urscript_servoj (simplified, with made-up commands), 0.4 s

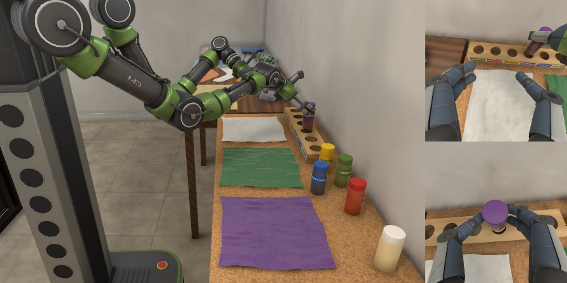R joints -38 42 60 8 -42 109, 751 220 951, 77 -5 -64, -6 -100 0, 34, tips 0 -27 145, 12 24 146, -12 25 147. L joints 33 14 113 63 -103 64, 607 371 993, 77 -5 -64, -6 -100 0, 69, tips 0 43 146, 12 -43 146, -12 -43 146. Torso joints 570. Base. Camera 378 -862 1369, 1 89 -45, 100 -3 -2
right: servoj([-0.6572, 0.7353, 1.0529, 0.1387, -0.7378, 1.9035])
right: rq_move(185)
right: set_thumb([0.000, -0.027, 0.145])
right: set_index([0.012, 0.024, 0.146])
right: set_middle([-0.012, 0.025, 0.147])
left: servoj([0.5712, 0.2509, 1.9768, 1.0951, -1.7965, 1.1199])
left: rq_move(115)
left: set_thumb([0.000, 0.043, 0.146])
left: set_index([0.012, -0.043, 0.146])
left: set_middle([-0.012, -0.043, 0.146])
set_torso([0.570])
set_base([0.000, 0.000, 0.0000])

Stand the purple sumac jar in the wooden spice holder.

right: servoj([-0.6573, 0.7242, 1.0207, 0.1453, -0.6950, 1.8943])
right: rq_move(215)
right: set_thumb([0.000, -0.015, 0.141])
right: set_index([0.012, 0.015, 0.144])
right: set_middle([-0.012, 0.014, 0.144])
left: rq_move(114)
left: set_thumb([0.000, 0.044, 0.146])
left: set_index([0.012, -0.043, 0.147])
left: set_middle([-0.012, -0.043, 0.147])
